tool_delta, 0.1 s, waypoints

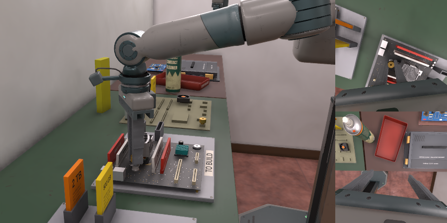R 247 140 1632, 0 100 0, 27 0 96, 128. L -65 356 692, 1 100 0, -36 0 93, 21. Base. Camera 411, 1 33 95, 100 -3 0

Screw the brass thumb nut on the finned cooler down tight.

R500501500500500500500 L499500500500500499510 B500500500
